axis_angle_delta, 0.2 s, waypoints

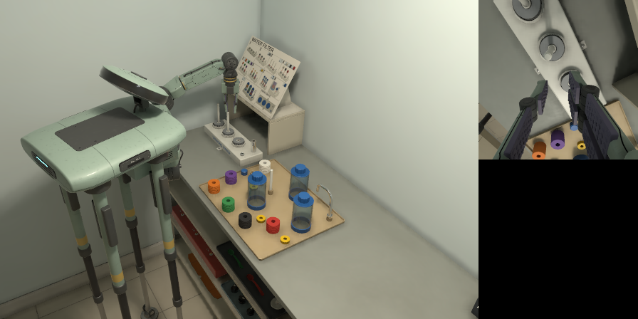R 730 125 218, 0 0 -100, 71 -71 1, 28. Base. Camera -608 -1247 1243, 59 57 -57, 70 -71 0

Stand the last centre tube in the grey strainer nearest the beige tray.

position: -1.9 -5.0 -0.1; rotation: -0.30 0.92 0.27 0.1
base: 0.0 0.0 0.0
